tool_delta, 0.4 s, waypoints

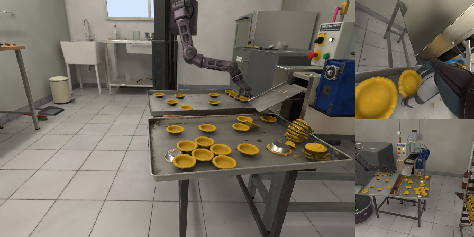R 402 329 1162, 0 100 0, 74 0 -68, 42, tips 12 2 105, 13 76 106, 5 37 54, -8 36 48, -18 35 44. Base. Camera 359, 1 37 93, 100 -2 0

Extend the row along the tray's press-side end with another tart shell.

R500500509500500500485t501506500i500495500m500499501r500499500l500500500
